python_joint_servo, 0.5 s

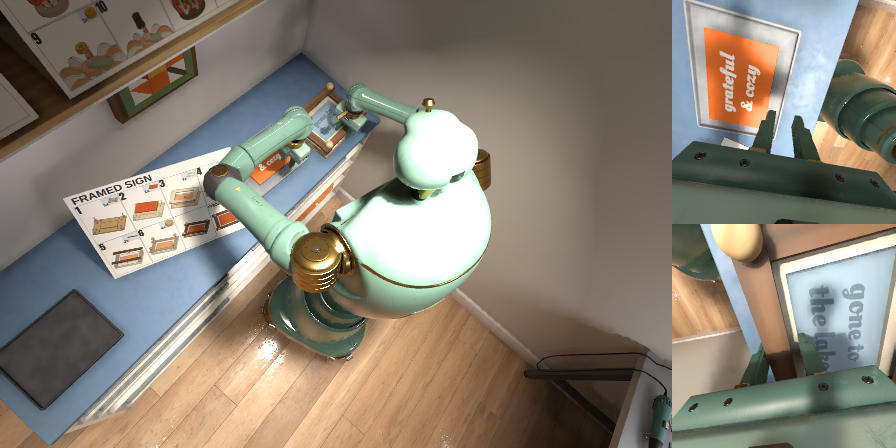R joints 50 39 -58 84 87 -103 -40, 496 -269 802, 1 -1 -100, 95 32 1, 38. L joints 77 16 -90 92 104 -103 33, 442 24 888, 0 0 -100, -97 -24 0, 24. Torso joints 348. Base. Camera -36 485 1986, 18 -39 -90, -54 -80 24
right.servo_j([0.867, 0.678, -1.010, 1.472, 1.514, -1.794, -0.701])
right.gripper.move(0.038)
left.servo_j([1.350, 0.275, -1.567, 1.614, 1.813, -1.805, 0.583])
left.gripper.move(0.024)
torso.move(0.348)
base.move(0.000, 0.000, 0.000)

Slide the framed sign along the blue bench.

right.servo_j([0.809, 0.724, -1.053, 1.692, 1.516, -1.832, -0.430])
right.gripper.move(0.028)
left.servo_j([1.349, 0.276, -1.568, 1.616, 1.812, -1.805, 0.585])
